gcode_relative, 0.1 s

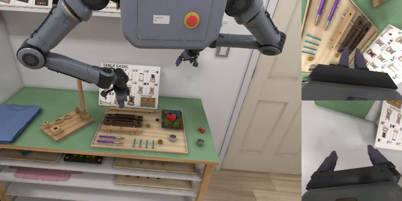R 480 -231 1134, 64 11 -76, -28 96 -9, 94. L 213 180 989, 34 0 -94, 91 25 33, 21. Base. Camera -728 149 1593, 84 -12 -52, -11 -99 5

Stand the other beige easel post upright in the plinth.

T2 G91 G1 X16.9 Y-6.3 Z-9.0 A3.2 B1.7 C-1.8 S20.5
